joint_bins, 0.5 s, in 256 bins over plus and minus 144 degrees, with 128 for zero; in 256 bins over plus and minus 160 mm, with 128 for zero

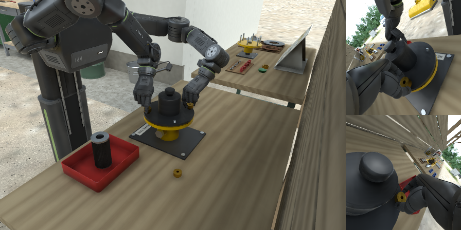R joints 122 -2 -133 106 101 -78 158, 451 -53 137, 0 0 -100, 40 -92 0, 12, tips 13 23 104, 13 56 105, 6 38 52, -9 36 47, -18 35 43. L joints 88 22 -96 59 129 -76 -84, 565 63 136, 0 -1 -100, 41 91 -1, 11, tips 12 -24 104, 12 -57 105, 6 -38 53, -8 -35 47, -18 -35 43. Torso joints 756. Base. Camera 906 -682 572, -42 75 -51, 86 51 4

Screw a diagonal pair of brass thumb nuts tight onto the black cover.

130 136 127 142 103 139 112 47 127 114 132 126 140 131 128 128 128 129 128 128 128 128 128 135 138 118 150 116 157 172 44 126 141 132 126 114 131 128 128 128 128 128 128 128 128 128 129 128 128 128
